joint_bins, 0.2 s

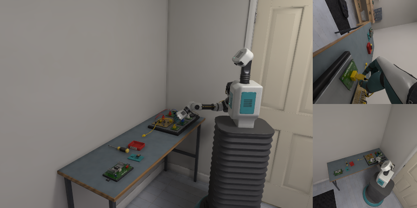R joints -12 47 117 56 -40 -63, 459 -339 87, 62 -20 -76, 40 91 9, 6, tips 16 32 124, 16 62 126, 7 45 62, -10 43 55, -22 42 51. Torso joints 374. Base. Camera 470 1567 888, 8 -95 -31, -100 -8 1

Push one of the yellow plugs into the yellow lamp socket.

126 118 132 108 124 126 0 128 132 125 129 123 125 128 128 128 128 128 128 128 128 128 128 128 128 128
